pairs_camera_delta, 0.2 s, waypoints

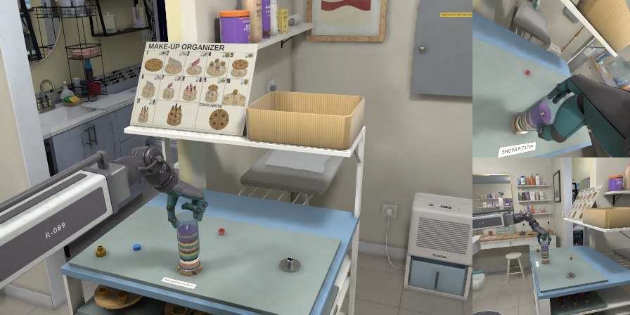R -132 166 1282, 3 94 35, 79 -23 56, 53, tips 16 13 122, 24 80 123, 7 80 123, -8 28 65, -17 31 57. Base. Camera 775, -4 -94 -35

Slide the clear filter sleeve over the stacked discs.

position x=+1 y=+22 z=+9 rotation rx=+0.1 ry=+0.1 rz=-0.1 grip=-15 thumb thumb_x=+1 thumb_y=+15 thumb_z=-3 index index_x=-1 index_y=-10 index_z=-1 middle middle_x=+0 middle_y=-10 middle_z=-2 ring ring_x=+0 ring_y=+0 ring_z=-1 little little_x=+1 little_y=+0 little_z=+1 | base forward=+0 left=+0 turn_left=+0.0
